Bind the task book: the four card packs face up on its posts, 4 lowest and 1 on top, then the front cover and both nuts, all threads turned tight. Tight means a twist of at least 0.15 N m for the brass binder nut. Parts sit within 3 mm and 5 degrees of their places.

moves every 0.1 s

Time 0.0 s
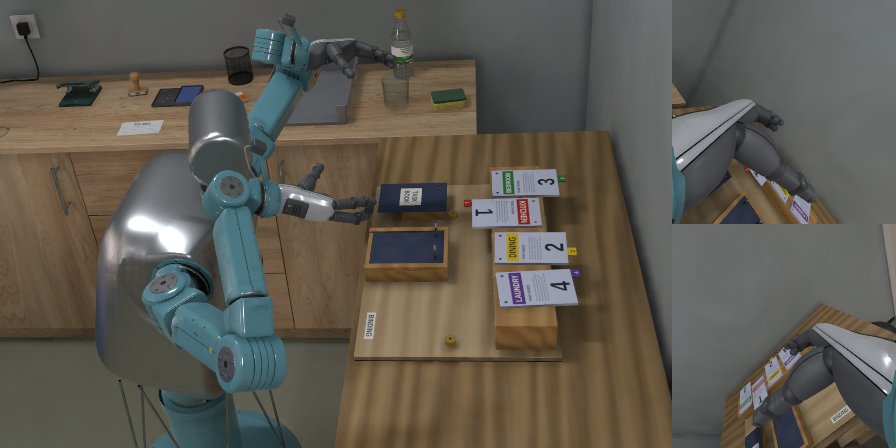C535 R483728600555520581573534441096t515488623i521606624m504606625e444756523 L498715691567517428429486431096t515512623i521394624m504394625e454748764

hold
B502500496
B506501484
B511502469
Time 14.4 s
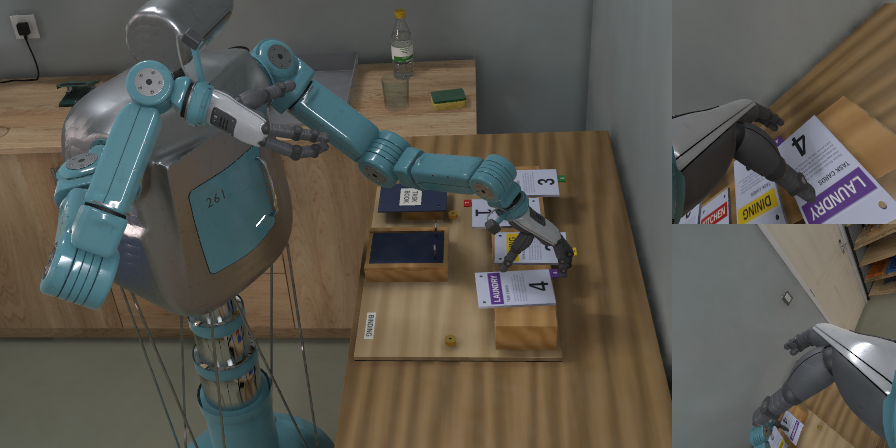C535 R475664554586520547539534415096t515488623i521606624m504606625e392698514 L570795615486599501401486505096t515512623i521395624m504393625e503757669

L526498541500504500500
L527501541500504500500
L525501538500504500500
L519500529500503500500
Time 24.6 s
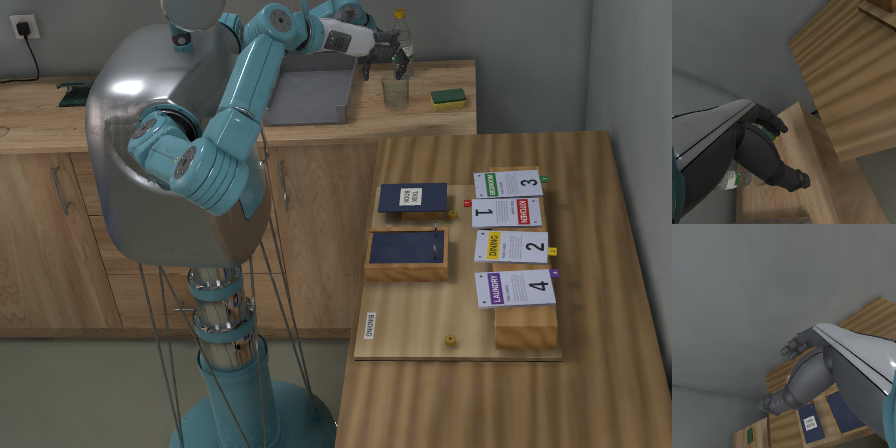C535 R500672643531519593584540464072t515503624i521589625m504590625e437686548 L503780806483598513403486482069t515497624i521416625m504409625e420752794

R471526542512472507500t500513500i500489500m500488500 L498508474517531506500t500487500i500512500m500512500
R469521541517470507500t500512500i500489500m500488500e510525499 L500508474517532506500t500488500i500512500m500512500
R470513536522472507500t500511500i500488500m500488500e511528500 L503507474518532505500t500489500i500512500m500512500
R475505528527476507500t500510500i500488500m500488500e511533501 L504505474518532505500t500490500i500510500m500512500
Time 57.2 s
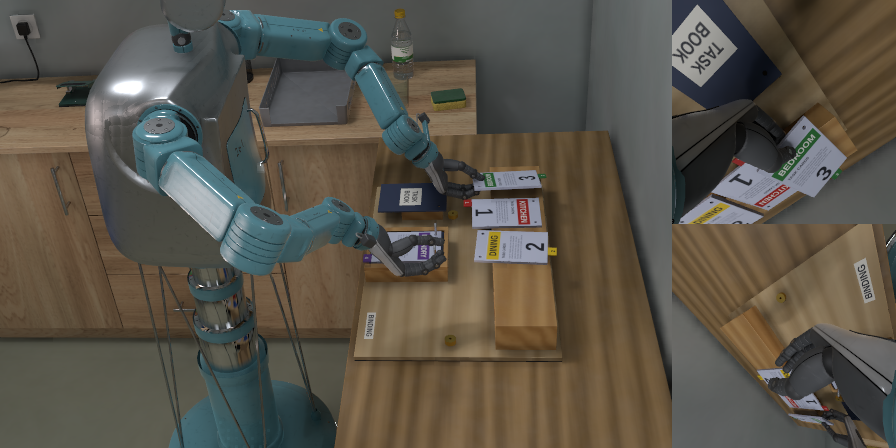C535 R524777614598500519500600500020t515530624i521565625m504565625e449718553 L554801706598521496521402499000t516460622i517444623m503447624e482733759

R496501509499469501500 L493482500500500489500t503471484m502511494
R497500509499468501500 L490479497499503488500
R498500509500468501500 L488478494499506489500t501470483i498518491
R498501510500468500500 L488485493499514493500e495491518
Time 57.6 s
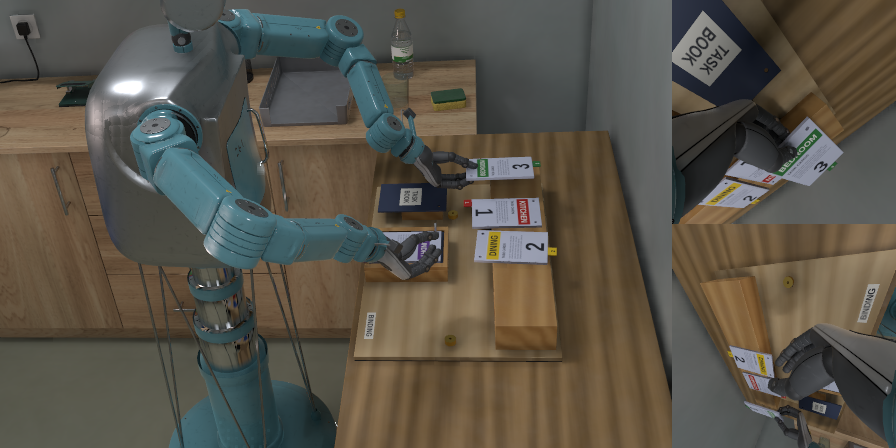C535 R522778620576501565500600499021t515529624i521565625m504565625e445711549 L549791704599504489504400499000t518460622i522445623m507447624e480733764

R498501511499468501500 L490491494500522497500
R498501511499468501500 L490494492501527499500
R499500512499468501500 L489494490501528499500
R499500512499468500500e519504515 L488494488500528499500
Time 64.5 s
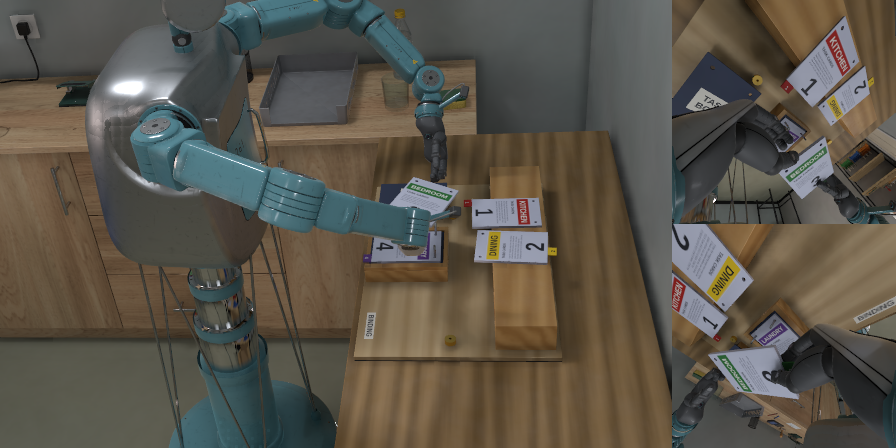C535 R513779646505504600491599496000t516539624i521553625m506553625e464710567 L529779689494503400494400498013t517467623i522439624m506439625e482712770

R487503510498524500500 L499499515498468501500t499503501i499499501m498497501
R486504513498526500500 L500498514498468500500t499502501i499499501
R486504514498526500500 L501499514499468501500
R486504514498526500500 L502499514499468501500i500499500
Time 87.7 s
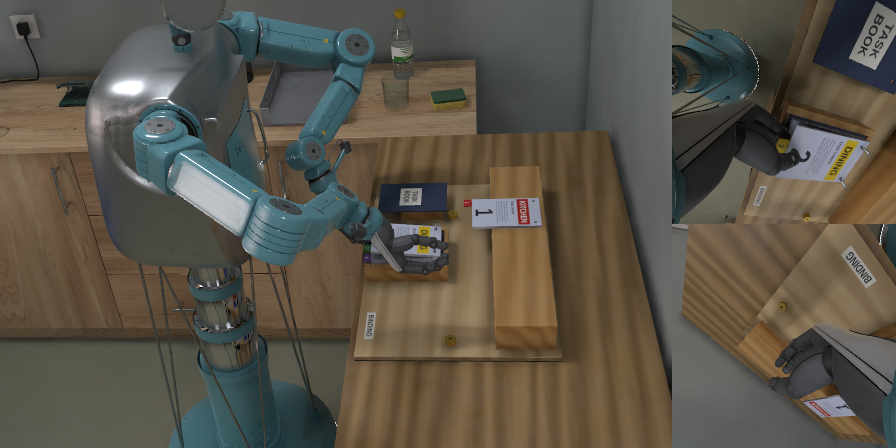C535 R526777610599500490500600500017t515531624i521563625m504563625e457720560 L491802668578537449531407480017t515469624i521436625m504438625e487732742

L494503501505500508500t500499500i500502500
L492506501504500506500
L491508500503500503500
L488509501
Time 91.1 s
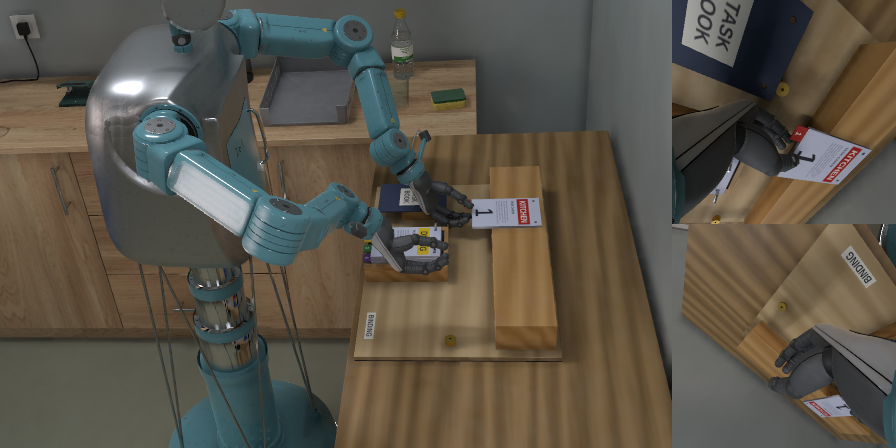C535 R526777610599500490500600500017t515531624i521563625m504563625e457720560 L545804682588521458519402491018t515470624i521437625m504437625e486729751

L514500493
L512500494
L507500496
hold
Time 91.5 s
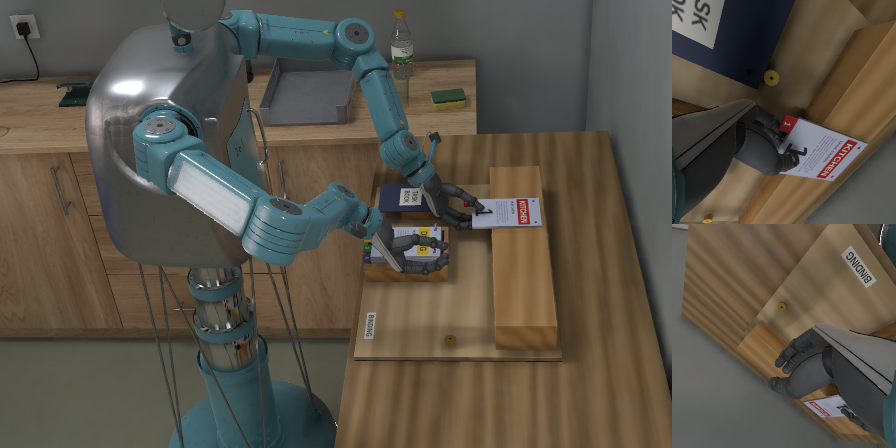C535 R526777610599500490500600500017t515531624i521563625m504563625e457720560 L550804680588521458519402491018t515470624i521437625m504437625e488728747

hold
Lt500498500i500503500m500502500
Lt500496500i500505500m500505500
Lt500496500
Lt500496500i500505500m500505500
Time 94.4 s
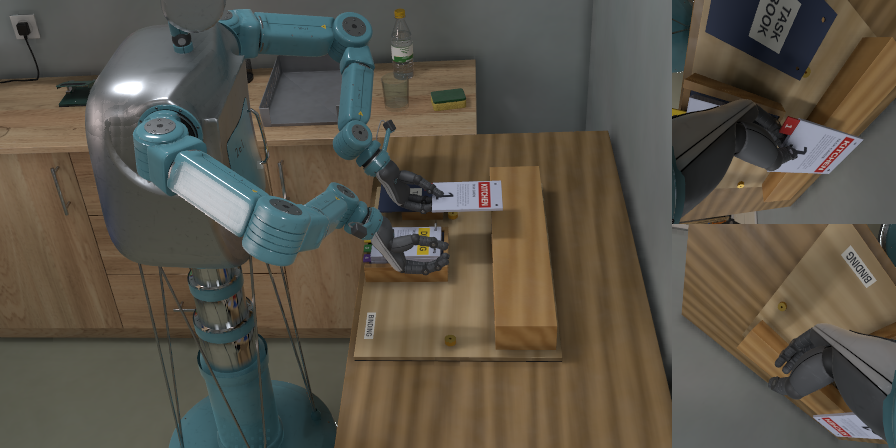C535 R526777610599500490500600500017t515531624i521563625m504563625e457720560 L526788674590509457508400496000t516461624i522447625m507447625e486728754

L450500484501500504500
L451502485501500504500
L454504486501501503500m499513492
L459506487501501503500
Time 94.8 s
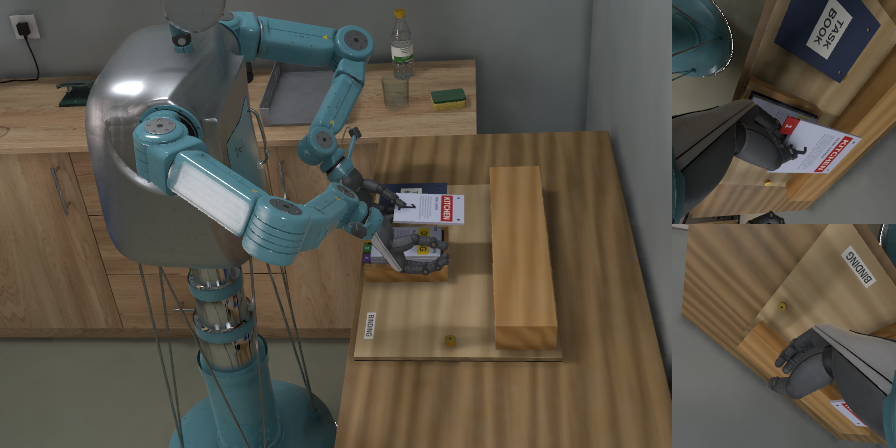C535 R526777610599500490500600500017t515531624i521563625m504563625e457720560 L505789667589515457514401494000t516461624i522447625m507447625e486734746

L468506490501500502500
L477505493m496515492
L486504496500500501500
hold
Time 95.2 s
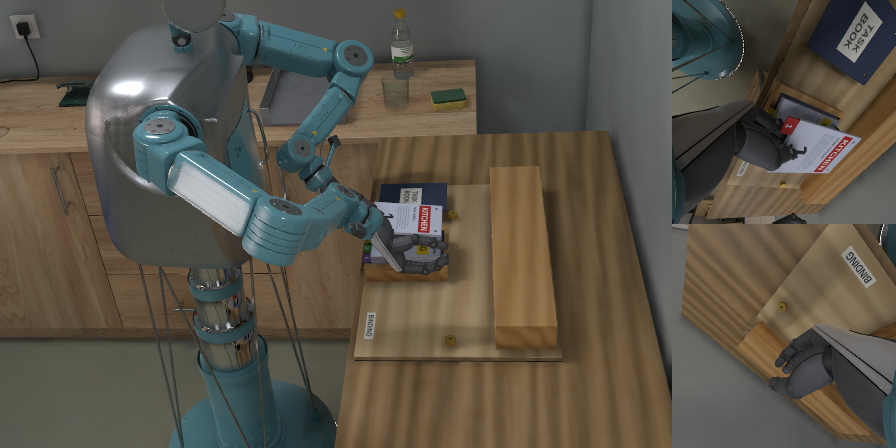C535 R525777610599500490500600500017t515531624i521563625m504563625e457720560 L495791664589518457516402493000t516462624i522447625m505447625e485739740

Lm500512493
Lm501511494
hold
hold
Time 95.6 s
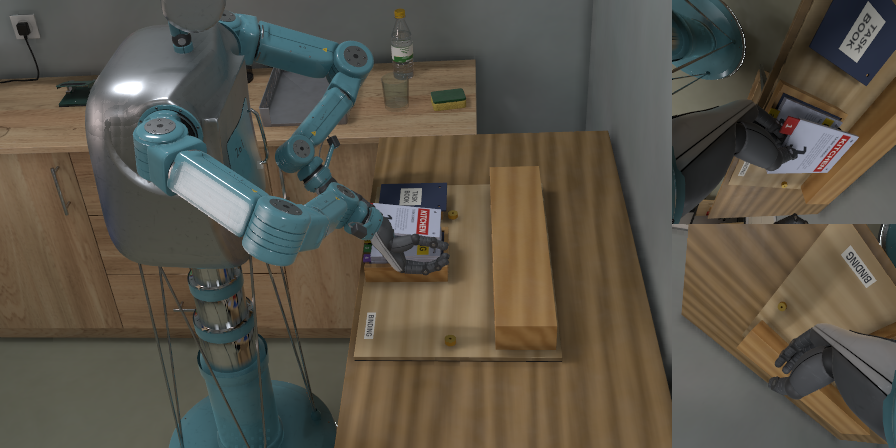C535 R526777610599500490500600500017t515531624i521563625m504563625e457720560 L494791664588518457517402494000t516462624i522447625m505447625e485739740

L500507499501500499500e500501494
L500513499503499498500
L500513499503499499500
L500509500502500501500
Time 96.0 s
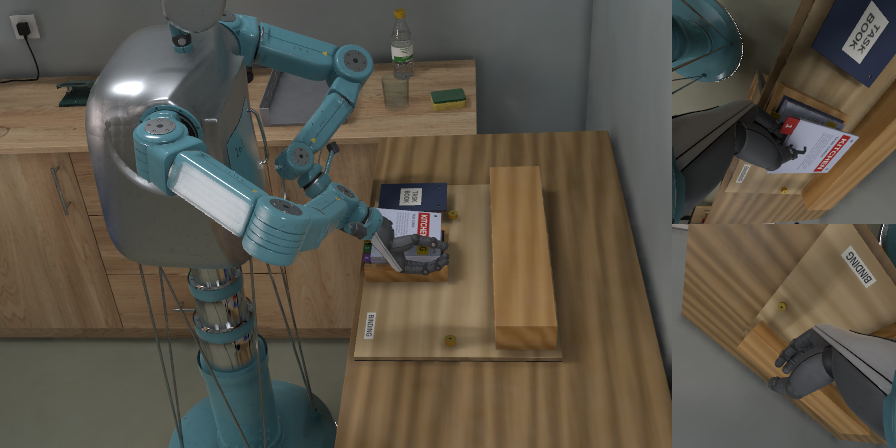C535 R526777610599500490500600500017t515531624i521563625m504563625e457720560 L494795664589518458515402491000t516462624i522447625m505447625e485740737

L500506500501500502500
L500504500500500503500
L501502500500500503500
L501502500501500503500
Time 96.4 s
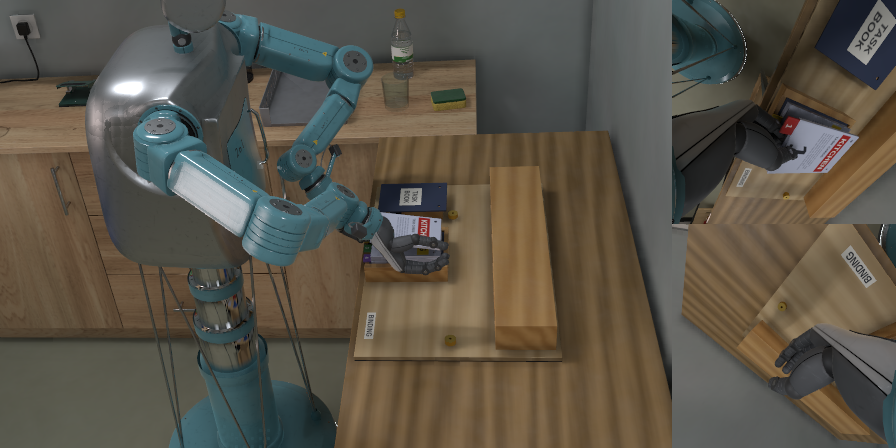C535 R526777610599500490500600500017t515531624i521563625m504563625e457720560 L495797664588522458519402490000t516462624i522447625m505447625e485740738

L501502500501500503500
L501501500500500504500
L501501500500500504500
L501501500500500503500
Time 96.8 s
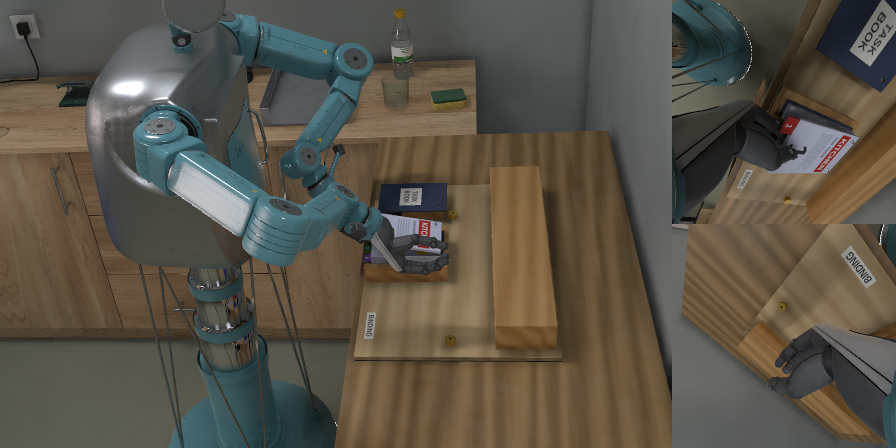C535 R526777610599500490500600500017t515531624i521563625m504563625e457720560 L495798664587526458524403490000t516462624i522447625m505447625e485739739

hold
hold
hold
L500499500t502480491i498513494m500506497
L500498500t500500499i500501500m500501500
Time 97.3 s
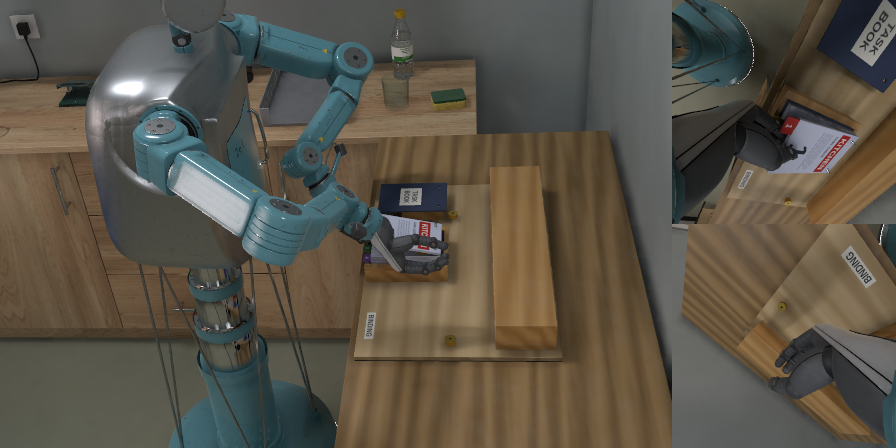C535 R525777610599500490500600500017t515531624i521563625m504563625e457720560 L495798664587528458526404489000t516462624i521447625m505447625e485739739

L500497500t500501500i500499500m500499500
L499498500501500501500t500501500i501498500m500498500
L496500500502500504500t500501500i501498500m500497500
L493503500504500506500t500501500i500497500m500497500
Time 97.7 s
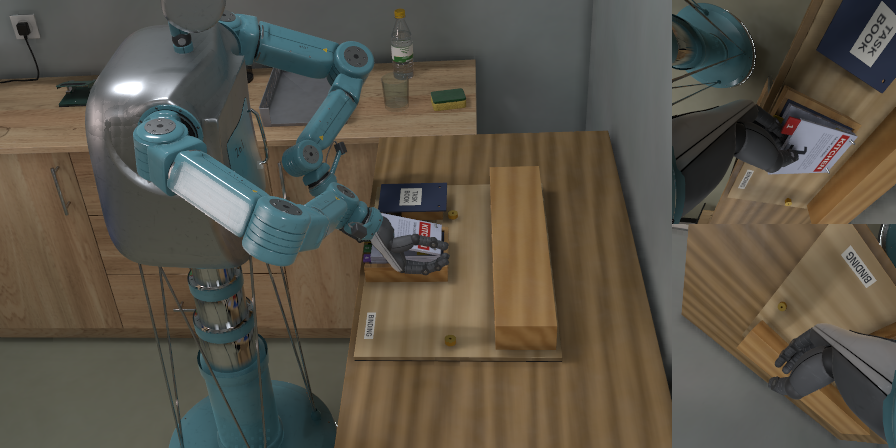C535 R526777610599500490500600500017t515531624i521563625m504563625e457720560 L494798664586530459528405488005t516465624i522444625m505445625e485738739

L490504501505500508500t500504500i500494500m500494500
L490504501505500509500t499503500i499493499
L489503501504500508500i500496499m500496500
L489503501503501506500i500499500
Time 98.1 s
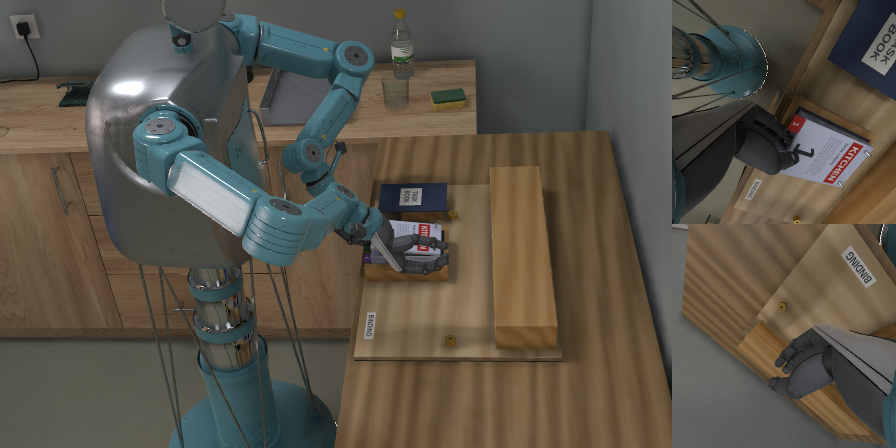C535 R526777610599500490500600500017t515531624i521563625m504563625e457720560 L490800664582543461539410482014t516468624i521438625m505439625e486738737

L487503501501502504500
L487504501500502502500
L491504502500505500500
L494505502500508500500
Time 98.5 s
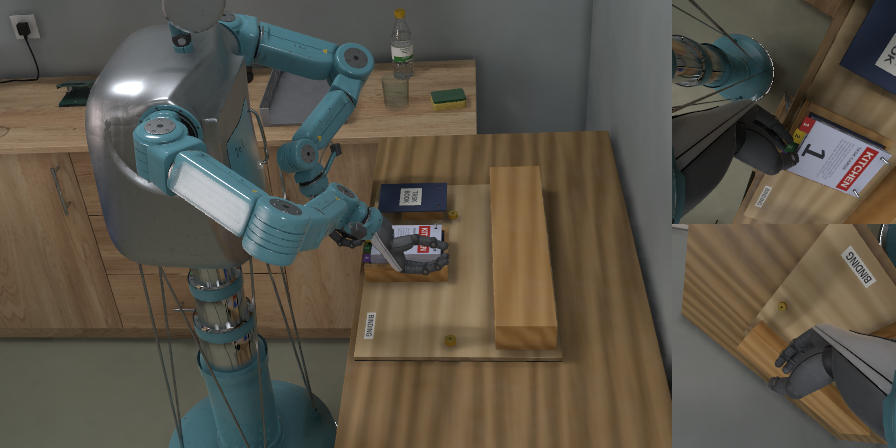C535 R525777610599500490500600500017t515531624i521563625m504563625e457720560 L485801665579546459541411480014t515468624i521438625m505439625e485739737

L496505502500510500500
L496506502500510500500
L494504502500510500500
L491500503500510500500t500504500i500496500m500496500
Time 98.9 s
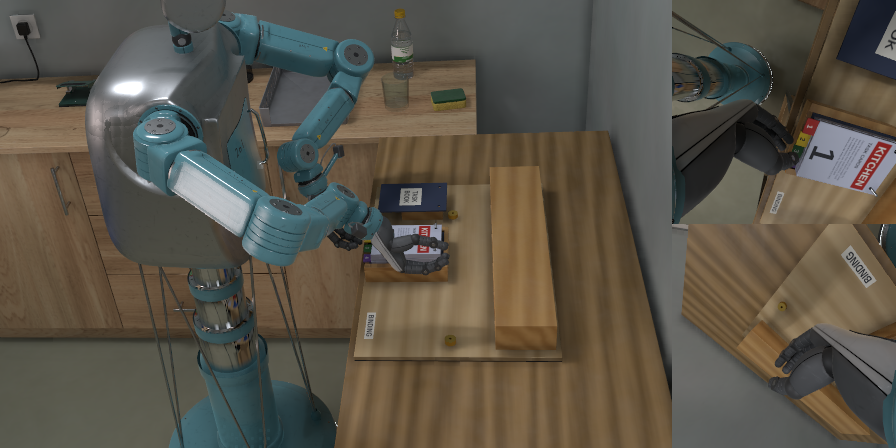C535 R526777610599500490500600500017t515531624i521563625m504563625e457720560 L483804665572546448538411474014t515468624i521439625m505439625e486738740

L494486505500512500500t500505500i500495500m500494500
L499475510501514500500
L506480525503508503500
L511493540505500506500
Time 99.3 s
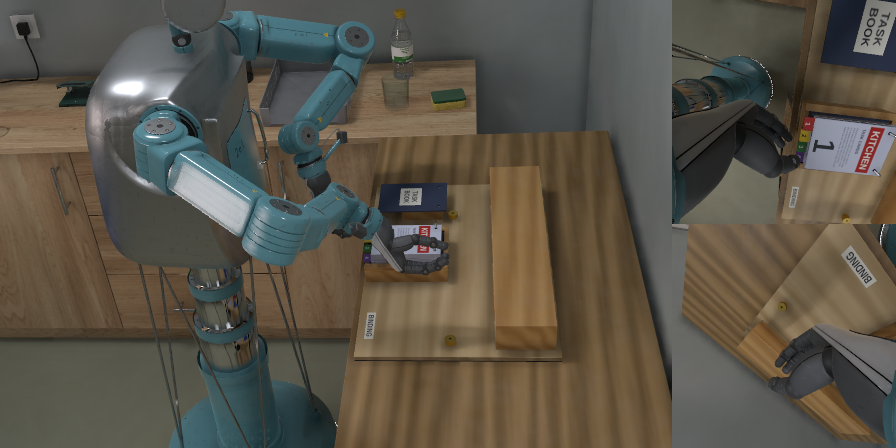C535 R526777610600500490500600500017t515531624i521563625m504563625e457720560 L482797670562548438534412466024t515472624i521434625m505433625e487729748

L514502549506495508500
L515506551506494507500
L515508551506494507500
L515508551506494507500
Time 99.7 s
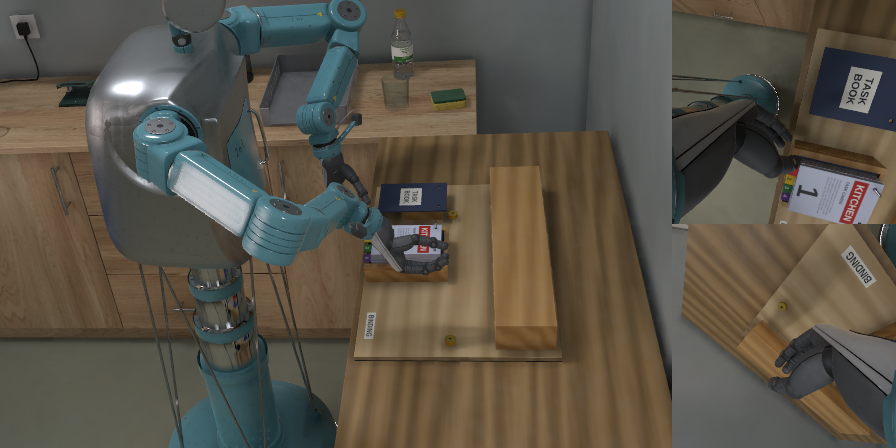C535 R526777610600500490500600500017t515531624i521563625m504563625e457720560 L487799688561558445544418463024t515473624i521434625m505433625e482721767

L515507549506494507500
L514507545506495506500
L511505535505496505500e483497523
L508504524504497503500e487502517
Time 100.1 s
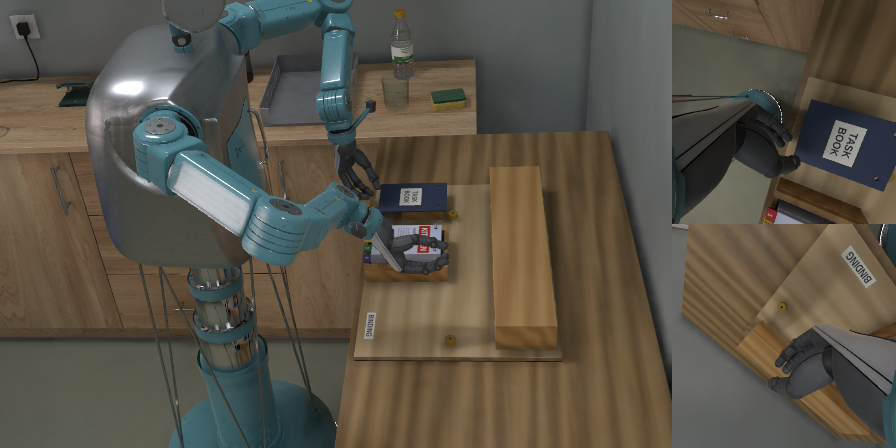C535 R525777610600500490500600500017t515531624i521563625m504563625e457720560 L492802709559567455554426460025t515473624i521434625m505433625e475716779

L503502512
L501501504
L500500500500500500500
L500500500
hold
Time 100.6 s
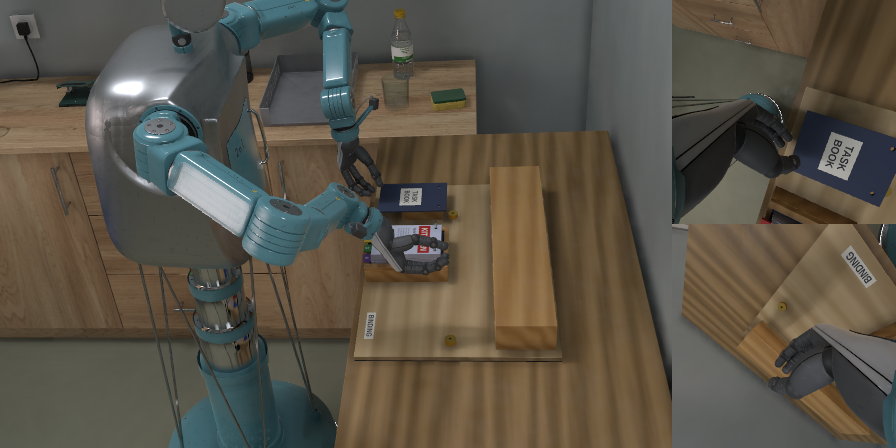C535 R525777610599500490500600500017t515531624i521563625m504563625e457720560 L493803713558570458557428460025t515473624i521434625m505433625e473716781

hold
hold
L501510499
L502519498
L503520498500500499500
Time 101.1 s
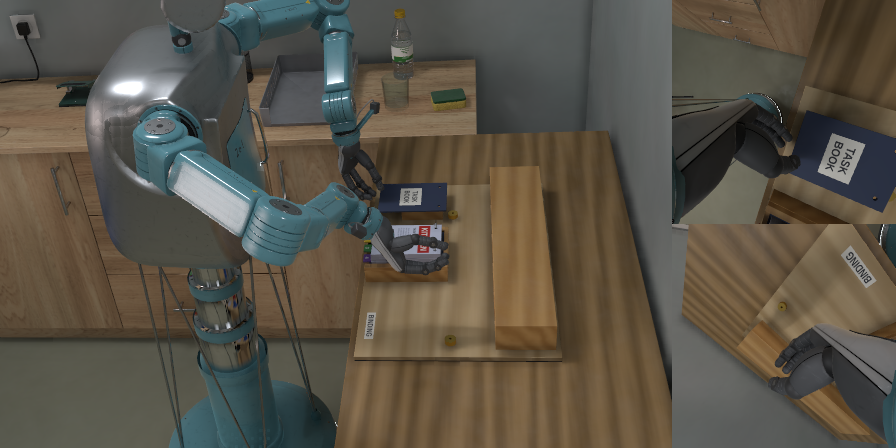C535 R525777610599500490500600500017t515531624i521563625m504563625e457720560 L494807713558570458557428460025t515473624i521434625m505433625e474719780

L504515497499500498500
L504510497498500497500
L504504497497500496500t500499500i500502500m500502500
L505501496497500495500t500498500m500501500
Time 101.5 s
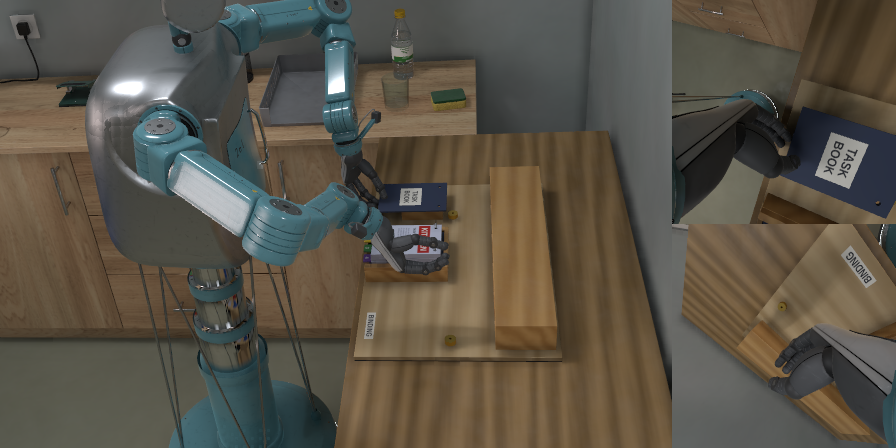C535 R525777610599500490500600500017t515531624i521563625m504563625e457720560 L496811712561566456554425462024t515473624i521434625m505433625e474722779

L505501496497500495500t501487497i499508498m500504499
L505501496497500496500t500499500i500501500m499500500
L506501496497500496500t501490498i499507498m500504499
L506500496497500496500t499505502i500497501m500500501
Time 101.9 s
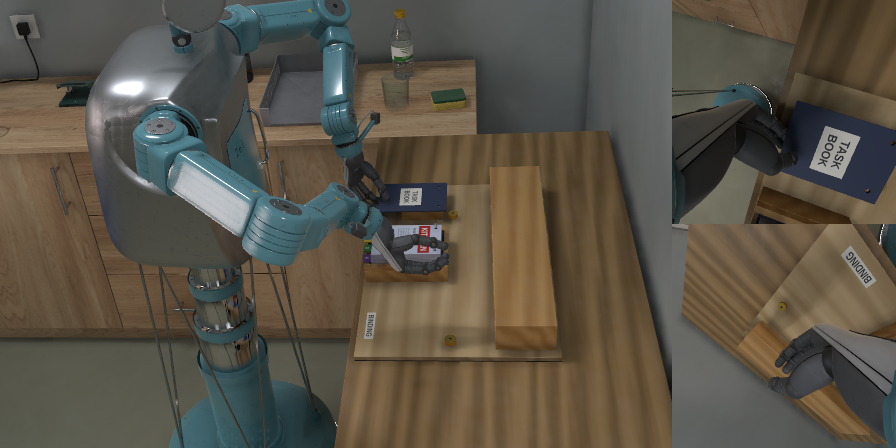C535 R526777610599500490500600500017t515531624i521563625m504563625e457720560 L498811710565560453549420465015t516467623i521438625m504435625e473724780

L504501497497500496500t500497500i500503500m500502500
L502500499498500497500t499506502i500496502m500499501
L501500500i500497501
hold
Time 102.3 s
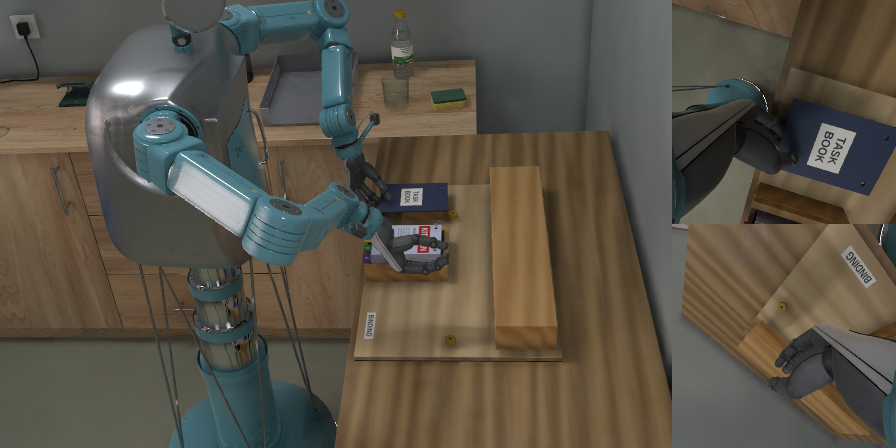C535 R525777610599500490500600500017t515531624i521563625m504563625e457720560 L499811709567556452545417467017t515468624i521437626m504436625e472725780

Lt500498500i500504500m500503500
Lt500494500i500506500m500505500
Li500507500m500505500
Lt500495500i500507500m500505500
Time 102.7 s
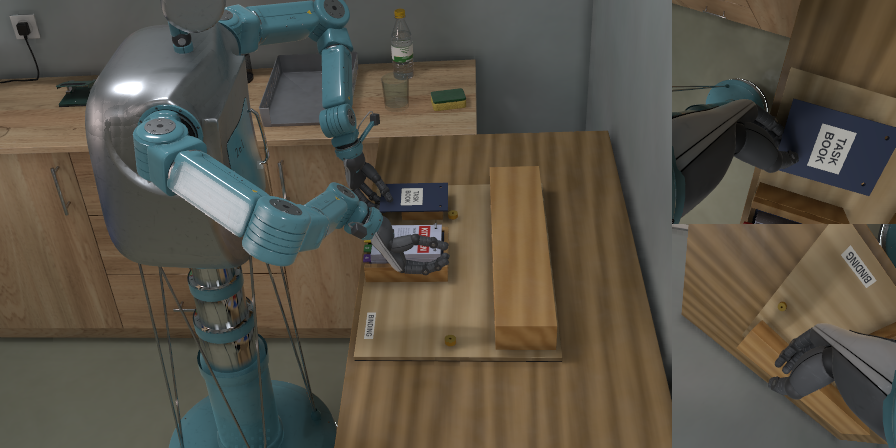C535 R526777610599500490500600500017t515531624i521563625m504563625e457720560 L499811709567556452545417467010t515465625i521441626m504440626e472725780

Lt500495500i500507500m500505500
Lt500500499i500501499m500505500
Lm500506500
Lt500496499i500503499m500501500
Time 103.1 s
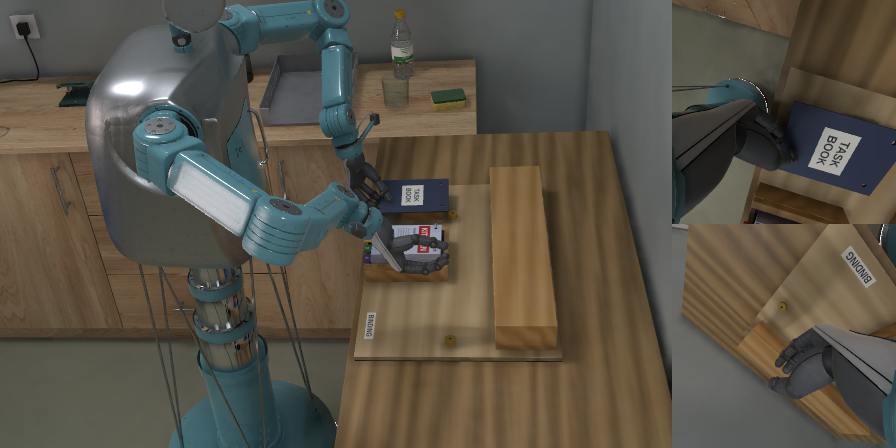C535 R525777610599500490500600500017t515531624i521563625m504563625e457720560 L499811709567556452545417467006t515465625i521444626m504445626e472725780

Lt502481494i499514496m500504497
Lt504467486i498525490m500508494
Lt506458477i497529484m501514491
Li498525487
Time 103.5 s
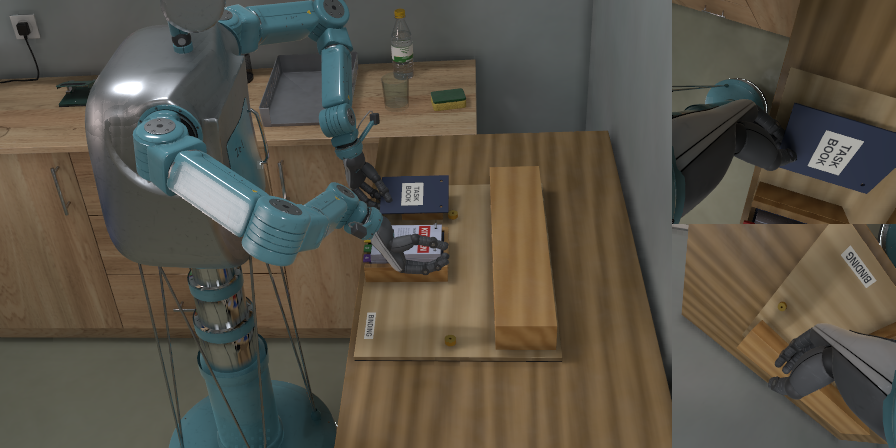C535 R525777610599500490500600500017t515531624i521563625m504563625e457720560 L500811709568556452545417467000t514463624i521450625m504446625e472725780

Li497523488
R500500500
Lt508460477i497523487
hold
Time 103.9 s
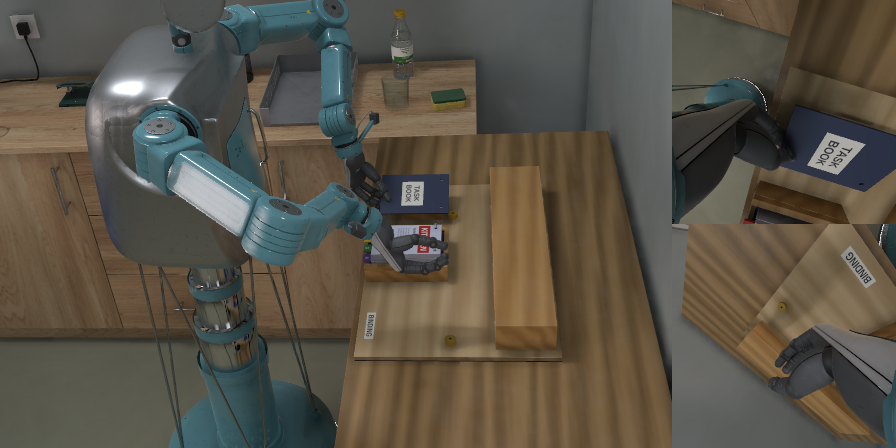C535 R525777610599500490500600500017t515531624i521563625m504563625e457720560 L500810709568555451545417468000t513462624i521451625m508446625e472725780

L499502501500500500500
L499501501498500498500
L498500501496500496500
L497499501496500494500t509460477i497522488m497514492
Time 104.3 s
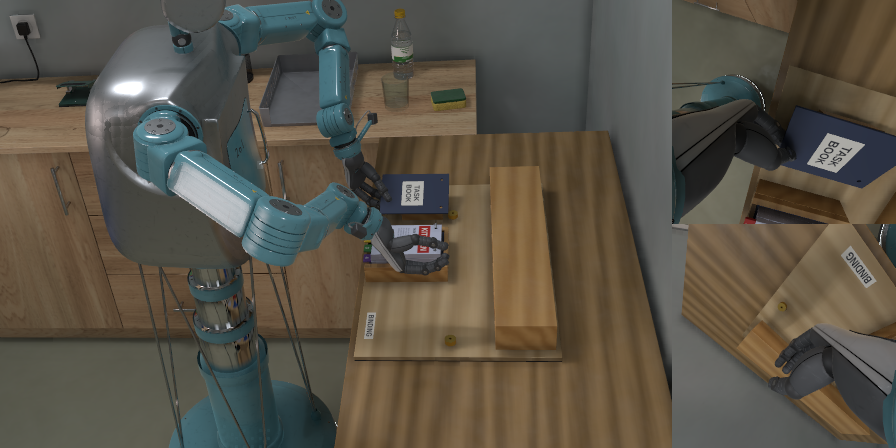C535 R525777610599500490500600500017t515531624i521563625m504563625e457720560 L500810709570551449541414470000t514462624i521451625m508446625e470726782

L498498501496500494500
L498497500495500494500
L498496501495500494500
L498495501495500493500
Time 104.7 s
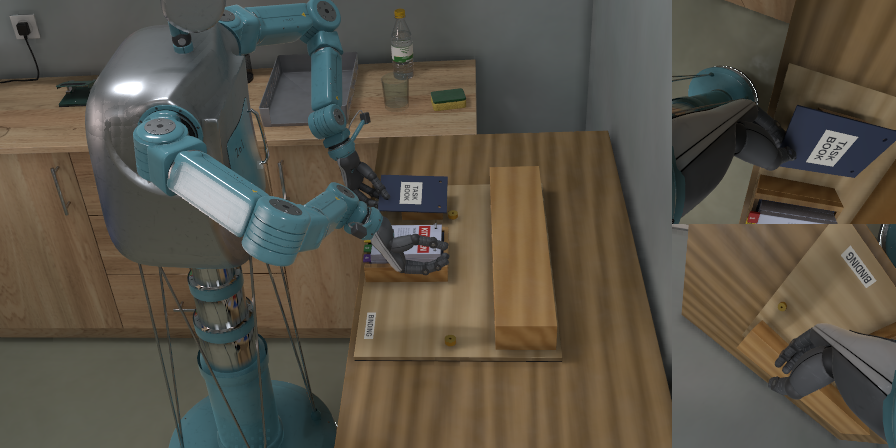C535 R525777610599500490500600500017t515531624i521563625m504563625e457720560 L499809709574541446533409476000t514462624i521450625m505447624e466729786

L498494501495500492500
L497492500493500491500
L495489500491500488500t509460477i497523487m500511494
L494486500490500486500
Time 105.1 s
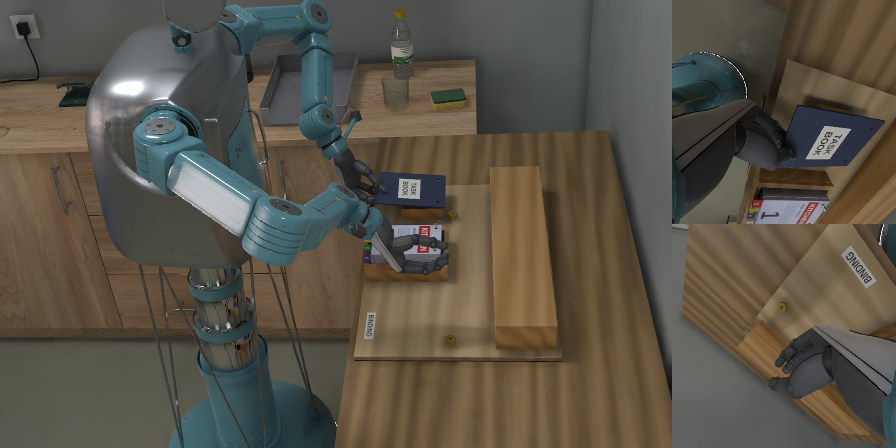C535 R525777610600500490500600500017t515531624i521563625m504563625e457720560 L498805709578525443520403485000t515462624i521450625m505448624e459732790

L494483496490500486500
L494480489492500489500
L496480476496500493500
L497482461500500498500
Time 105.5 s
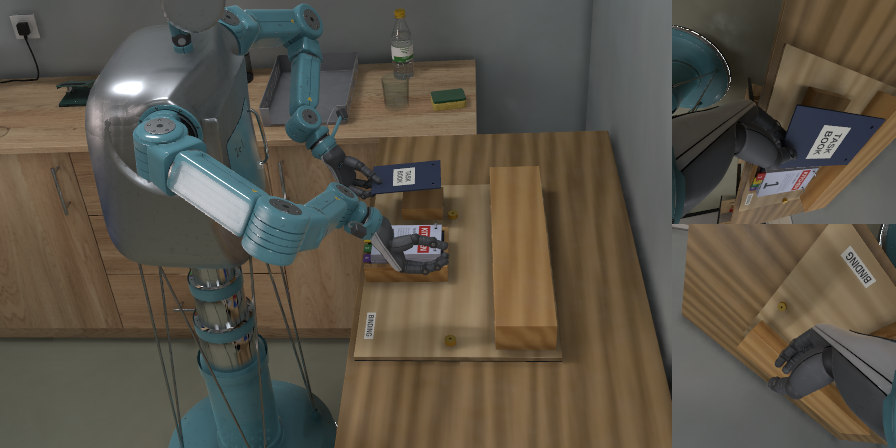C535 R525777610599500490500600500017t515531624i521563625m504563625e457720560 L496797706581507442506400496000t516462624i522450625m505448624e456735791

L498487450502501501500e536517460
L498492446504501502500e538518450
L498496446504500502500e535519444
L497497446504500502500
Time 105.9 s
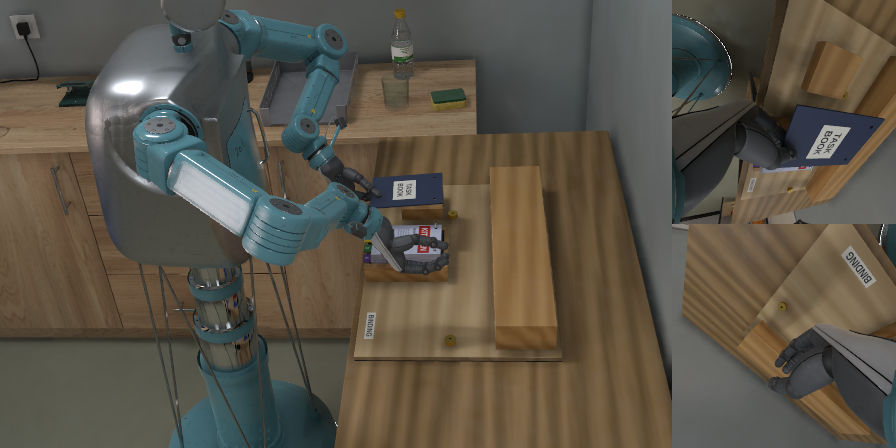C535 R525777610599500490500600500017t515531624i521563625m504563625e457720560 L495792683580511442507401492000t516462624i522450625m505448624e471743772

L497497448503500502500
L497497453503500502500
L498498463502500502500
L498498474502501502500
